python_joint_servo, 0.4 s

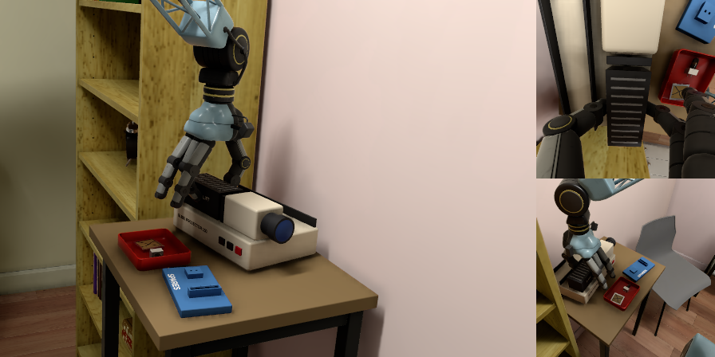R joints 69 52 72 122 -62 58 -156, 577 -136 922, 0 -1 -100, -97 -26 0, 51, tips 0 -37 175, 30 100 175, 0 37 178, -30 99 175. Torso joints 487. Camera 193 -1192 1261, 42 87 -27, 91 -41 9
arm.servo_j([1.201, 0.899, 1.263, 2.136, -1.084, 1.013, -2.717])
arm.gripper.move(0.051)
arm.move_thumb(0.000, -0.037, 0.175)
arm.move_index(0.030, 0.100, 0.175)
arm.move_middle(0.000, 0.037, 0.178)
arm.move_ring(-0.030, 0.099, 0.175)
torso.move(0.487)

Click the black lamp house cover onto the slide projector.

arm.servo_j([1.179, 0.919, 1.225, 2.138, -1.116, 0.994, -2.699])
arm.gripper.move(0.036)
arm.move_thumb(0.000, -0.011, 0.167)
arm.move_index(0.030, 0.099, 0.175)
arm.move_middle(0.000, -0.004, 0.164)
